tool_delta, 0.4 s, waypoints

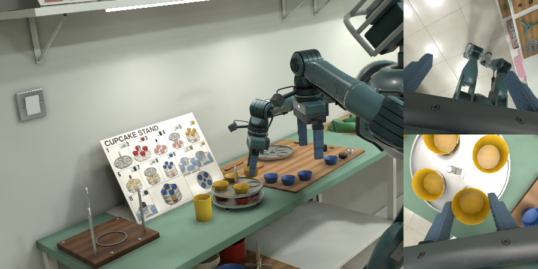R 109 581 1669, -24 97 0, -1 0 100, 52. L 231 387 1231, 0 100 0, -12 0 99, 110. Base. Camera 689, -3 26 97, 99 10 0

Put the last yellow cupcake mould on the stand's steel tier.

R498499507500500500494 L500500500 B500500500
